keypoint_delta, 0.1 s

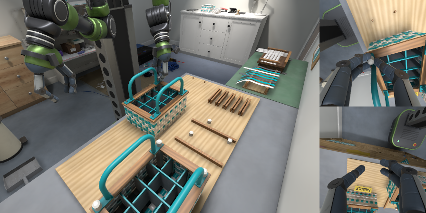R -320 274 407, 0 100 0, 38 0 92, 34, tips 0 -26 146, 12 25 147, -12 25 147. L -8 338 614, -12 99 -4, 45 2 -89, 5, tips 0 10 146, 12 -12 147, -12 -12 147. Base. Camera 1273, -2 64 77, 100 3 0

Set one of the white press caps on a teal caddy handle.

R500500500498500495502500504t500500500i500501500m500501500 L500500500502500496498500504t500502500i500498500m500498500 B500500500
